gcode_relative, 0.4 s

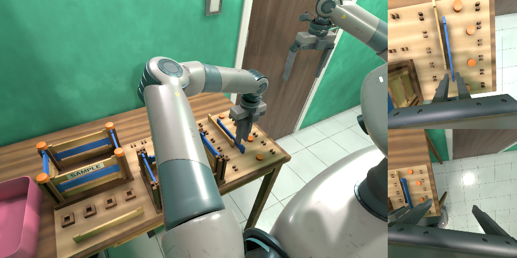R 506 -499 264, 0 0 -100, -37 -93 0, 128. L 486 -202 76, 0 0 -100, -9 -100 0, 22. Camera 61 303 713, 62 -40 -68, -54 -84 1

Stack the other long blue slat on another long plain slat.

T2 G91 G1 X0.7 Y0.0 Z-33.2
